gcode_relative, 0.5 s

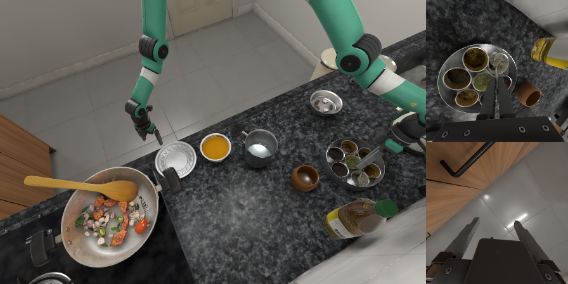R 289 -285 698, 4 -1 -100, 1 -100 1, 80. L 268 558 898, 28 -24 -93, 87 -33 35, 6. Base. Camera 678 197 1595, -45 -19 -87, -30 95 -5

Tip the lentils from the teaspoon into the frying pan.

T2 G91 G1 X-5.6 Y-19.7 Z-15.5 A17.8 B-8.8 C1.7 S0.0
